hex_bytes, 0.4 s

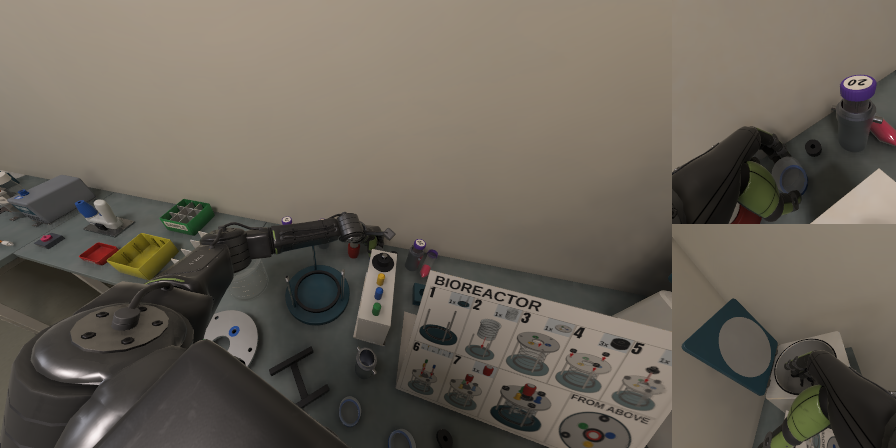R 491 120 19, 24 49 84, 93 15 -35, 96, tips 15 -12 123, 21 106 124, 4 106 125, -13 107 122, -28 104 102. L 137 599 489, 25 96 -11, -41 0 -91, 39, tips 15 -19 124, 24 -73 125, 6 -72 125, -10 -40 66, -22 -39 60. Base. Head 30 44. Camera 1433, 0 69 72, 100 0 0

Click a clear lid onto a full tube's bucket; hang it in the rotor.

8008008008008008000008008008008008008008008008008008008008008008008057FA7DC800800800C4E81776B7D47F78547EE80184E7E18018017D38077FF7DE800800800800800
